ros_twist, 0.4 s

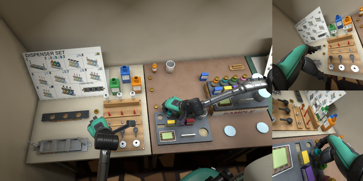R 512 -34 72, 1 2 -100, 96 28 2, 21, tips 15 29 124, 23 62 125, 6 66 125, -10 43 56, -22 42 51. L 538 295 242, 1 1 -100, -100 0 -1, 96, tips 15 12 123, 21 -106 124, 4 -106 125, -13 -107 122, -28 -104 102. Base. Camera 216 294 1056, 45 -23 -87, -53 -84 -6

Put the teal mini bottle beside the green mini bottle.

right_twist: {linear: {x: 0.000, y: 0.000, z: 0.000}, angular: {x: 0.00, y: 0.00, z: 0.00}}
right_gripper: {position: 0.022}
right_thumb: {thumb_x: -0.002, thumb_y: -0.031, thumb_z: 0.007}
right_index: {index_x: 0.002, index_y: 0.015, index_z: 0.003}
right_middle: {middle_x: -0.001, middle_y: 0.018, middle_z: 0.005}
right_ring: {ring_x: 0.000, ring_y: 0.000, ring_z: 0.000}
right_little: {little_x: 0.000, little_y: 0.000, little_z: 0.000}
left_twist: {linear: {x: 0.000, y: 0.000, z: 0.000}, angular: {x: 0.00, y: 0.00, z: 0.00}}
left_gripper: {position: 0.096}
left_thumb: {thumb_x: 0.000, thumb_y: 0.000, thumb_z: 0.000}
left_index: {index_x: 0.000, index_y: 0.000, index_z: 0.000}
left_middle: {middle_x: 0.000, middle_y: 0.000, middle_z: 0.000}
left_ring: {ring_x: 0.000, ring_y: 0.000, ring_z: 0.000}
left_little: {little_x: 0.000, little_y: 0.000, little_z: 0.000}
cmd_vel: {linear: {x: 0.000, y: 0.000}, angular: {z: 0.000}}
